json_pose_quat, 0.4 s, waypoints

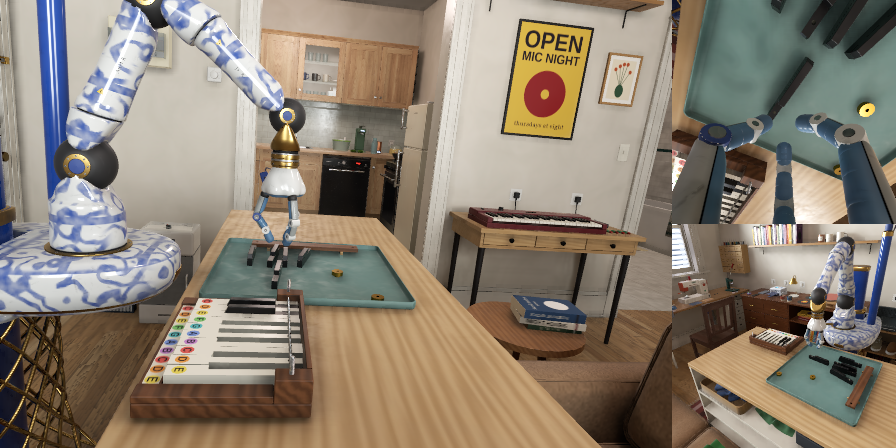R 450 -14 969, 1 -2 -100, 100 -4 1, 30, tips 0 -23 147, 20 11 147, -20 12 147. Base. Camera 431 -933 1209, 14 97 -22, 99 -13 8
{"arm": {"position": [0.450, -0.014, 0.969], "rotation": [0.009, 0.720, 0.694, -0.005], "gripper": 0.030, "thumb": [0.000, -0.023, 0.147], "index": [0.020, 0.011, 0.147], "middle": [-0.020, 0.012, 0.147]}, "base": [0.000, 0.000, 0.000]}

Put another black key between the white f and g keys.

{"arm": {"position": [0.454, 0.010, 0.923], "rotation": [0.004, 0.745, 0.667, 0.002], "index": [0.020, 0.012, 0.147]}}
